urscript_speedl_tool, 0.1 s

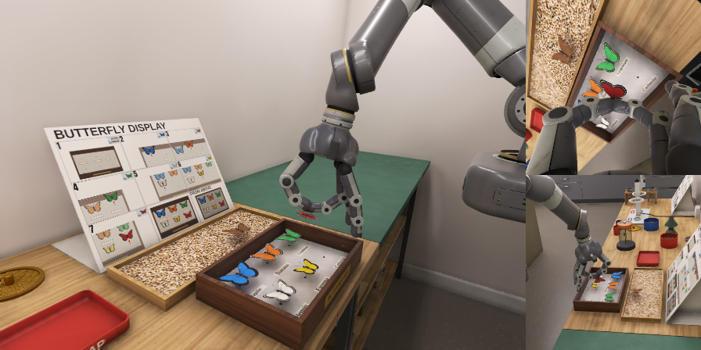R 106 230 597, -21 98 -2, 97 20 -9, 0, tips 0 -11 158, 30 95 176, 0 6 160, -30 95 176. Base. Camera 1156, 1 26 97, 100 -5 0

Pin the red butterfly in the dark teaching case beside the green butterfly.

speedl(in_tool([0.014, 0.072, 0.009, -0.42, 0.07, 0.88]), a=5)
rq_move(255)
set_thumb([0.000, 0.000, 0.000])
set_index([0.000, 0.000, 0.000])
set_middle([0.000, 0.000, 0.000])
set_ring([0.000, 0.000, 0.000])
set_base([0.000, 0.000, 0.00])
